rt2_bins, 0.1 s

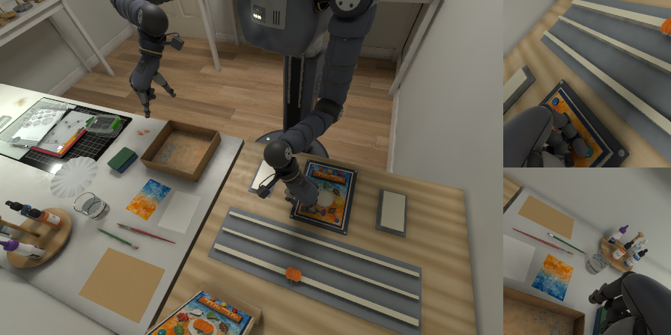R 481 -167 242, 0 0 -100, 100 0 0, 65, tips 15 -8 124, 15 99 126, 6 44 74, -10 40 66, -21 39 59. L 438 317 11, 1 -13 -99, 7 -99 13, 8, tips 17 -31 106, 18 -63 108, 7 -44 70, -10 -40 62, -22 -40 55. Base. Camera 726 445 705, -39 -41 -83, -60 79 -11

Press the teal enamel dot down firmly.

0 128 128 128 128 128 128 83 128 128 128 128 128 128 128 128 128 128 128 128 128 128 128 128 128 126 127 128 128 235 128 128 128 128 128 128 128 128 128 128 128 128 128 129 129 128 128 128
